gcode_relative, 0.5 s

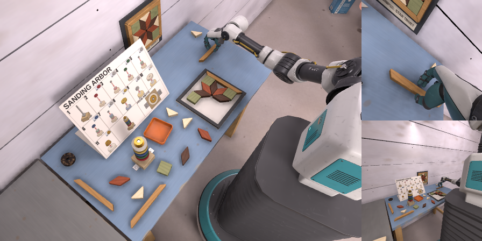R 538 -540 27, -1 0 -100, 98 -21 0, 25, tips 15 27 124, 24 67 125, 6 68 125, -10 40 65, -22 39 59. Base. Camera 270 437 1051, 19 -44 -88, -90 -44 3

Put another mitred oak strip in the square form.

G91 G1 X0.1 Y-0.5 Z-5.2 A0.0 B0.0 C0.0 S1.8
M100 (thumb) 0.2 8.6 -1.9
M100 (index) -0.9 -5.2 -0.8
M100 (middle) 0.0 -3.7 -0.9
M100 (ring) 0.6 -0.1 -2.7
M100 (little) 0.8 0.0 -3.0
